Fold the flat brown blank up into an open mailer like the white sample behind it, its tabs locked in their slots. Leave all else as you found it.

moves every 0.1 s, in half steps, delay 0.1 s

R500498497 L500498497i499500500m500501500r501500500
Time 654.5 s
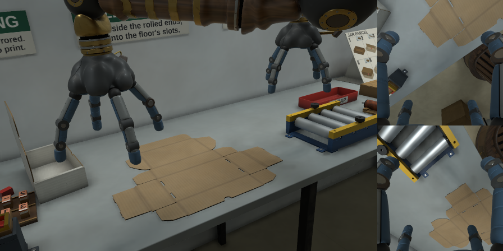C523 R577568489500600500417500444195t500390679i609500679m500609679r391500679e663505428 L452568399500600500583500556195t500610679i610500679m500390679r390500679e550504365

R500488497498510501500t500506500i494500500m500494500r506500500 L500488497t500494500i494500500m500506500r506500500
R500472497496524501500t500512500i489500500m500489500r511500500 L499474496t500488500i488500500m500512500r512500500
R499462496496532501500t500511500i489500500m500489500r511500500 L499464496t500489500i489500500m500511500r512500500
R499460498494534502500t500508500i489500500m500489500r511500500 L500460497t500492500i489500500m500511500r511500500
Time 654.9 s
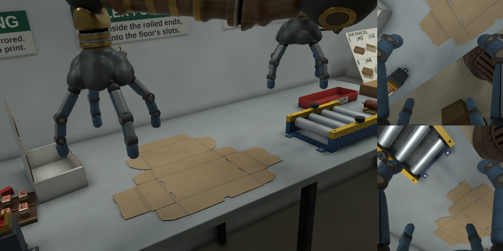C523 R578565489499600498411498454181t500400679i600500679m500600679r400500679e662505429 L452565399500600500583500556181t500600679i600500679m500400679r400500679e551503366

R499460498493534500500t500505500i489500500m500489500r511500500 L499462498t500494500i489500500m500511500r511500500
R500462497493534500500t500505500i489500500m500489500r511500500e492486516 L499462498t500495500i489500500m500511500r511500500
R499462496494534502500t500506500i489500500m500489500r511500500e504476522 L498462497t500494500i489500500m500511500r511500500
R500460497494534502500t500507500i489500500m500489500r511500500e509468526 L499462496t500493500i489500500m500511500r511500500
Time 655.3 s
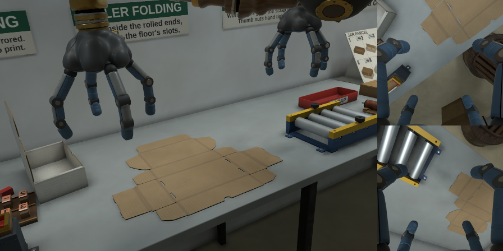C523 R577555489497600493402496483157t500409679i585500679m500585679r415500679e662503431 L452555400500600500583500556156t500591679i585500679m500415679r415500679e551500368

R500470497496524501500t500508500i489500500m500489500r511500500e505474521 L499472496t500492500i489500500m500511500r511500500
R500486497t500508500i489500500m500489500r511500500 L500486497t500491500i489500500m500511500r512500500
Rt500509500i489500500m500489500r511500500 Lt500491500i488500500m500512500r512500500
R498498497500500500500t500509500i488500500m500488500r512500500 Lt500491500i488500500m500512500r512500500
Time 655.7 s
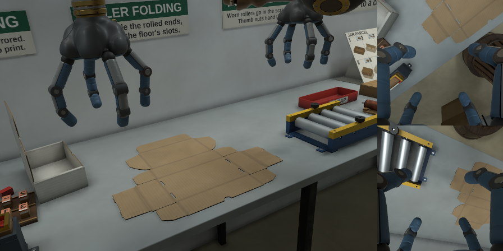C523 R578552489496600491400495494136t500418679i573500679m500573679r427500679e663500433 L452552399500600500583500556134t500581679i573500679m500427679r428500679e550499369

Rt500509500i488500500m500488500r512500500 Lt500491500i488500500m500512500r512500500
Rt500509500i488500500m500488500r512500500 Lt500491500i488500500m500512500r512500500
Rt500511500i488500500m500488500r513500500 Lt500489500i488500500m500512500r512500500
Rt500512500i487500500m500487500r513500500 Lt500488500i487500500m500513500r513500500
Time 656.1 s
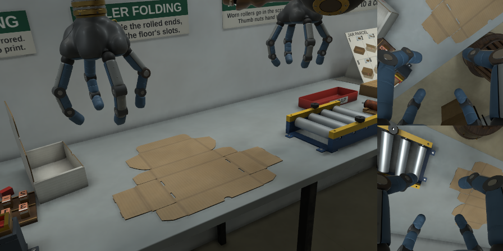C523 R577552489496600491400495494109t500430679i559500679m500559679r441500679e663500433 L452552399500600500583500556108t500569679i558500679m500442679r442500679e550498370

R501496494t500512500i487500500m500487500r513500500 L498498494t500488500i487500500m500513500r513500500
Rt500513500i487500500m500487500r513500500 Lt500487500i487500500m500513500r513500500
R499496496t500513499i487500499m500487499r513500499 Lt500487500i487500500m500513500r513500500
Rt500513499i487500499m500487499r514500499 Lt500487500i487500500m500513500r513500500
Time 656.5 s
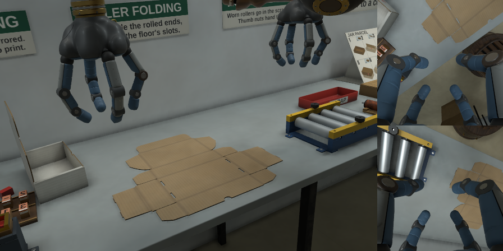C523 R578552488496600491400495494077t500447679i543500679m500543679r457500679e663500433 L452552399500600500583500556076t500553679i543500679m500457679r458500679e550499369

Rt500513500i488500500m500488500r512500500 Lt500487499i488500499m500512499r508500499
Rt500512500i495500500m500495500r505500500 Lt500487499i493500499m500507499r507500499
Rt500512500i495500500m500495500r504500500 Lt500487500i496500500m500504500
Rt500502499i495500498m500495498r505500498 L500498497t500498499i495500498m500505498r505500498
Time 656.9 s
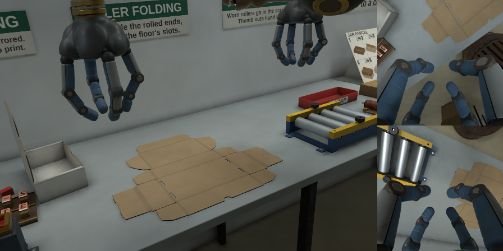C523 R578551488496600491400495494049t500463679i531500679m500531679r469500679e663500433 L452552399500600500583500556046t500536679i530500679m500470679r469500679e550499369

Rt500507496i484500493m500484493r515500493 L499498498500502500500t500493496i485500493m500516493r516500493
Rt500504500i500500501m500500501r500500501 L498496501500506503500t500499500i499500500m500501500r499500500
Rt500505499i495500498m500495498r505500498 L498496501500508503500t500493499i494500498m500506498r505500498
Rt500511496i487500493m500487493r513500493 L498494501500508503500t500489496i488500494m500512494r511500494
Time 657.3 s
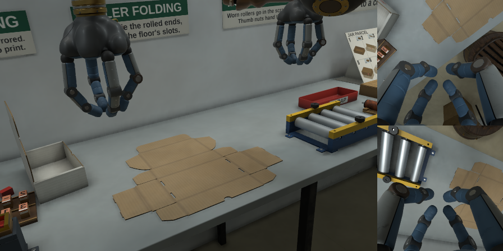C523 R578551488496600491400495494034t500470677i524500677m500524677r476500677e663500433 L452551400499600499584501554032t500530677i523500676m500478676r476500676e550499369

Rt500500502i505500502m500505502r495500502 L498494504498510504500t500501502i506500503m500494503r495500503e492508496
Rt500500501i501500501m500501501r499500501 L498494507496512505500t500504503i511500505m500489505
Rt500495503i512500505m500512505r488500505 L498494507496514505500e490510493
Ri507500503m500507503r493500503 L499492508496516505500
